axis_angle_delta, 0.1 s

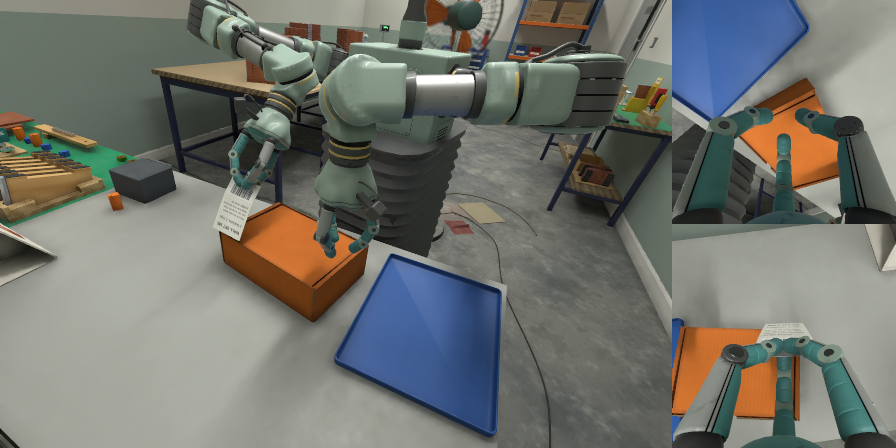R 532 -56 191, 64 4 -77, -34 -88 -33, 1, tips 0 -9 145, 7 3 145, -8 5 146. L 527 176 158, 0 0 -100, 100 2 0, 30, tips 0 23 147, 20 -12 147, -20 -12 147. Base. Camera 888 412 476, -69 -47 -55, -60 79 8

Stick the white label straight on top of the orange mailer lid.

right position: -3.3 5.2 0.3; rotation: -0.05 0.85 -0.52 1.9; gripper: 0.0; thumb: 0.0 0.1 -0.1; index: -0.2 0.0 -0.1; middle: 0.2 -0.2 -0.1
left position: 0.0 0.0 0.0; gripper: 3.1; thumb: 0.0 0.0 0.0; index: 0.0 0.0 0.0; middle: 0.0 0.0 0.0
base: 0.0 0.0 0.0
